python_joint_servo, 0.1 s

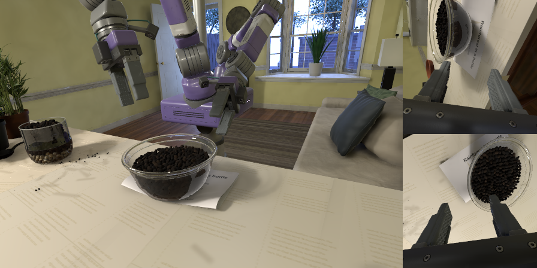R joints 52 -2 -30 103 16 52 13, 140 -595 1110, 30 -8 -95, 92 -25 31, 60. L joints -41 71 28 92 15 -12 32, 265 -443 1020, 7 -84 -53, -4 53 -85, 60. Torso joints 277. Camera 517 -946 1201, -49 80 -35, 86 50 -6
right.servo_j([0.901, -0.027, -0.521, 1.806, 0.286, 0.911, 0.228])
right.gripper.move(0.060)
left.servo_j([-0.713, 1.232, 0.490, 1.608, 0.268, -0.213, 0.550])
left.gripper.move(0.060)
torso.move(0.277)

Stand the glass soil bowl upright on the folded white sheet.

right.servo_j([0.904, -0.049, -0.523, 1.788, 0.267, 0.950, 0.240])
left.servo_j([-0.694, 1.187, 0.492, 1.644, 0.273, -0.196, 0.552])
